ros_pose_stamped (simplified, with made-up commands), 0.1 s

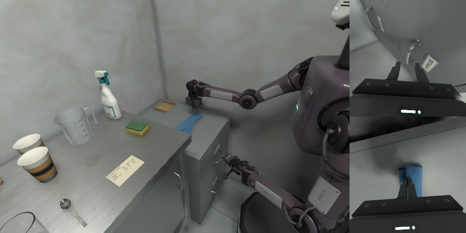R 650 -341 749, -5 2 -100, -94 34 5, 2. L 389 -134 565, 44 -68 -58, 69 -15 71, 40. Base. Camera 329 652 1401, 37 -76 -54, -92 -38 -9
right_pose: {position: {x: 0.6498, y: -0.3413, z: 0.7490}, orientation: {x: 0.576, y: -0.817, z: -0.021, w: 0.013}}
right_gripper: {position: 0.0023}
left_pose: {position: {x: 0.3889, y: -0.1344, z: 0.5653}, orientation: {x: 0.759, y: 0.463, z: 0.014, w: 0.457}}
left_gripper: {position: 0.0398}
base: {forward: 0.0000, left: 0.0000, turn_left: 0.000}

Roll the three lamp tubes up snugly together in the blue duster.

right_pose: {position: {x: 0.6496, y: -0.3410, z: 0.7489}, orientation: {x: 0.576, y: -0.817, z: -0.022, w: 0.013}}
right_gripper: {position: 0.0183}
left_pose: {position: {x: 0.3889, y: -0.1343, z: 0.5654}, orientation: {x: 0.759, y: 0.463, z: 0.014, w: 0.458}}
base: {forward: -0.0001, left: 0.0001, turn_left: 0.000}
